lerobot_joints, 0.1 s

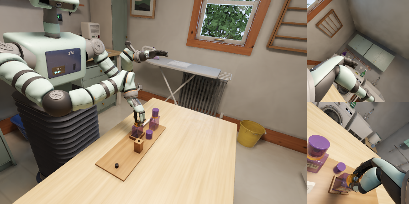R joints 77 18 -61 86 80 -134 147, 530 6 97, 1 -1 -100, 88 -47 1, 21, tips 12 21 105, 20 53 105, 5 56 105. L joints 34 22 -5 137 14 -74 130, 515 178 375, 77 -63 7, -61 -77 -19, 81, tips 13 10 103, 18 -89 104, 3 -89 105. Torso joints 217. Camera 820 -515 518, -35 81 -46, 89 44 10
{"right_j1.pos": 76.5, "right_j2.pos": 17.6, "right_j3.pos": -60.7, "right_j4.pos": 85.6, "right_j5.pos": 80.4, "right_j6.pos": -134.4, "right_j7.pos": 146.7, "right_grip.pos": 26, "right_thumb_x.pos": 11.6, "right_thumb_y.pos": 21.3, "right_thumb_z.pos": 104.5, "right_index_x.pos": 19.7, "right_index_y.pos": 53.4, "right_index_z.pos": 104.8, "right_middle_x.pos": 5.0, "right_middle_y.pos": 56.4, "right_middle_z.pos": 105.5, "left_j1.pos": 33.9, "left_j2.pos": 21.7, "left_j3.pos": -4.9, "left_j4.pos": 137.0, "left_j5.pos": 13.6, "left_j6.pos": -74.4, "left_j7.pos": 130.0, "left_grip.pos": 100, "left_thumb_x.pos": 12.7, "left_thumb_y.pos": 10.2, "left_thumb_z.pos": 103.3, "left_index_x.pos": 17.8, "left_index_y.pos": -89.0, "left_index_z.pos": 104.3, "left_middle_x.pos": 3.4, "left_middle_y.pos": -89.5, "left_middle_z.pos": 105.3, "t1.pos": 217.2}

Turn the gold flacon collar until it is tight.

{"right_j1.pos": 76.6, "right_j2.pos": 17.7, "right_j3.pos": -60.6, "right_j4.pos": 85.5, "right_j5.pos": 80.4, "right_j6.pos": -134.1, "right_j7.pos": 146.0, "right_grip.pos": 27, "right_thumb_x.pos": 11.5, "right_thumb_y.pos": 20.3, "right_thumb_z.pos": 104.5, "right_index_x.pos": 19.7, "right_index_y.pos": 54.4, "right_index_z.pos": 104.8, "right_middle_x.pos": 4.9, "right_middle_y.pos": 57.3, "right_middle_z.pos": 105.4, "left_j1.pos": 33.9, "left_j2.pos": 21.7, "left_j3.pos": -4.9, "left_j4.pos": 137.0, "left_j5.pos": 13.6, "left_j6.pos": -74.4, "left_j7.pos": 130.0, "left_grip.pos": 100, "left_thumb_x.pos": 12.7, "left_thumb_y.pos": 10.2, "left_thumb_z.pos": 103.3, "left_index_x.pos": 17.8, "left_index_y.pos": -89.0, "left_index_z.pos": 104.3, "left_middle_x.pos": 3.4, "left_middle_y.pos": -89.4, "left_middle_z.pos": 105.3, "t1.pos": 217.1}
